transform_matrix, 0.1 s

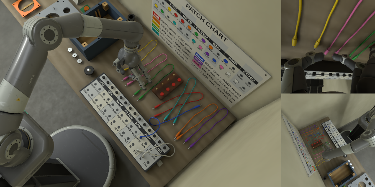R 615 -31 28, -38 -13 -92, 17 -98 8, 24, tips 0 -24 158, 30 124 157, 0 23 160, -30 124 157. Base. Camera 311 -425 1184, 23 22 -95, 66 -75 -2
matrix: 0.911 0.168 -0.377 0.615 0.125 -0.983 -0.135 -0.031 -0.393 0.076 -0.916 0.028; gripper: 0.024; thumb: 0.000 -0.024 0.158; index: 0.030 0.124 0.157; middle: 0.000 0.023 0.160; ring: -0.030 0.124 0.157
base: 0.000 0.000 0.000

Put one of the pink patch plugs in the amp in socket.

matrix: 0.912 0.176 -0.372 0.612 0.134 -0.982 -0.136 -0.031 -0.389 0.074 -0.918 0.013; gripper: 0.023; thumb: 0.000 -0.025 0.158
base: 0.000 0.000 0.001
